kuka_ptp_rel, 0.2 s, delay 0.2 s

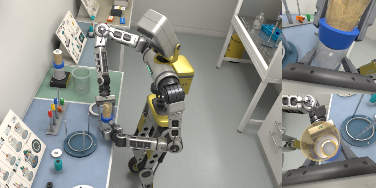R joints 107 18 -143 117 -130 2 34, 331 14 916, -2 62 -78, 100 4 1, 70. L joints -12 15 -16 103 -103 59 -80, 330 19 836, 22 -90 -36, -97 -24 0, 79. Torso joints 478. Base. Camera 553 1146 2048, -27 -73 -63, -96 25 12

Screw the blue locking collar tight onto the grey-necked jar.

R: PTP_REL {A1 -12.16, A2 4.77, A3 11.63, A4 4.73, A5 -13.84, A6 17.55, A7 15.14}
R: GRIP(63.2)
L: PTP_REL {A1 0.02, A2 -0.04, A3 -0.03, A4 -0.23, A5 0.07, A6 -0.06, A7 -0.21}
L: GRIP(70.8)
SET_torso({t1 1.0})
